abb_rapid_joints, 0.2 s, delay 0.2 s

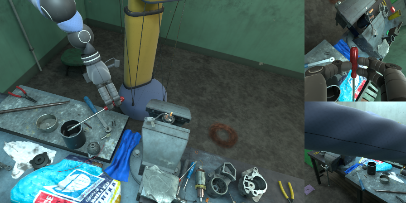R joints 2 72 2 105 -69 -12 103, 695 -627 302, 46 18 -87, 89 -11 44, 10, tips 0 -19 159, 15 13 159, -15 13 161. Torso joints 908. Camera 1108 -788 861, -49 42 -76, 51 85 13
MoveAbsJ [2.5,71.5,2.3,105.0,-69.4,-12.1,102.6], vmax, fine, tool0;
g_MoveTo 10.2;
Set_thumb [0.0,-19.5,159.4];
Set_index [15.2,13.0,159.2];
Set_middle [-15.2,13.3,160.5];
Set_torso [907.6];

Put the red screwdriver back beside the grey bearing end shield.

MoveAbsJ [17.3,68.8,-13.6,97.2,-76.9,-14.2,91.5], vmax, fine, tool0;
g_MoveTo 0.0;
Set_thumb [0.0,-1.2,148.1];
Set_index [15.2,-0.8,151.5];
Set_middle [-15.2,-1.6,151.5];
